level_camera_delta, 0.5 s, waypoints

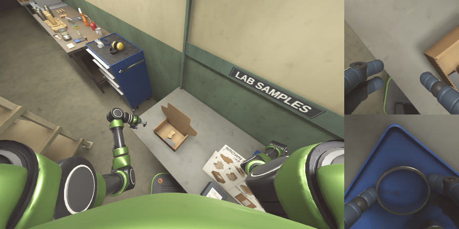R 660 951 132, 0 100 0, 5 0 100, 58, tips 0 -37 145, 12 37 146, -12 39 146. L -245 788 388, 8 99 15, 99 -9 8, 44, tips 0 31 146, 12 -30 146, -12 -30 147. Base. Head 0 58. Camera 974, 0 85 53, 100 0 0

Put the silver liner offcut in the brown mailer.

R500467500500500500485t500516497i500486498m500486498 L500500500500500500499t500500500i500500500m500500500 B500500500
